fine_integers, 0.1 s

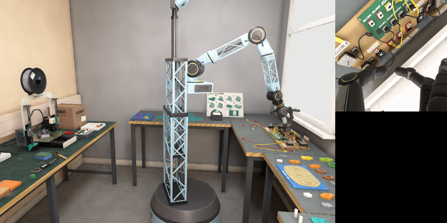R 772 -260 166, 62 1 -79, 67 51 53, 18, tips 0 -22 158, 30 125 157, 0 20 160, -30 125 157. Base. Camera -506 -1774 635, 19 96 -21, 98 -19 0
77210,-26029,16620,12507,22021,4410,1804,0,-2166,15766,3034,12480,15693,0,1968,15982,-3034,12523,15653,0,0,0

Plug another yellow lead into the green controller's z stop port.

76018,-26262,17885,14935,21346,5624,1842,0,-2196,15772,3034,12470,15702,0,1982,15974,-3034,12514,15662,6,0,2
